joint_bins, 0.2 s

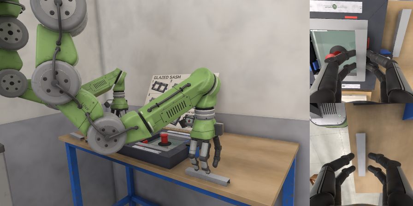R joints 34 -9 33 94 110 159 77, 381 -398 46, 0 0 -100, 100 -1 0, 32, tips 19 -24 147, 18 24 146, -18 24 147, -18 -24 147. L joints -8 -7 59 56 122 145 40, 500 139 69, -6 0 -100, 0 100 0, 19, tips 18 16 146, 18 -18 146, -18 -17 146, -18 17 146. Torso joints 714. Base. Camera -189 -697 351, 75 64 -16, 64 -76 -7

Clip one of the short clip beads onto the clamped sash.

128 128 128 128 128 128 128 64 128 128 128 128 128 128 128 128 128 128 128 128 121 130 128 122 116 127 130 7 128 128 128 128 128 128 128 128 128 128 128 128 128 128 128 128
